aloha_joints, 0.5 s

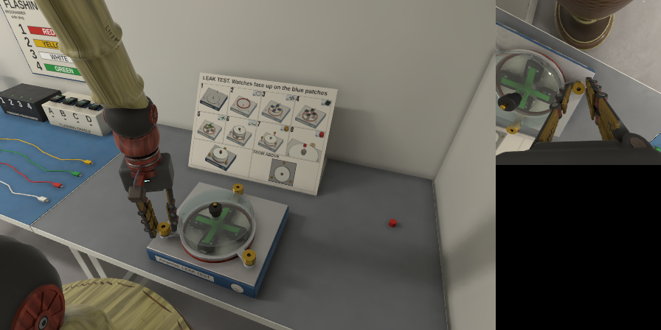R joints -31 -1 43 119 1 19 -10, 331 185 873, -1 0 -100, -65 76 0, 32. Torso joints 234. Base. Camera 66 -241 1393, 65 45 -61, 56 -83 -3
[-0.548, -0.020, 0.749, 2.076, 0.009, 0.339, -0.166, 0.25, 0.234, 0.000, 0.000, 0.000]

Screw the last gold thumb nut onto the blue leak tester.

[-0.547, -0.022, 0.749, 2.078, 0.004, 0.337, -0.212, 0.00, 0.234, 0.000, 0.000, 0.000]
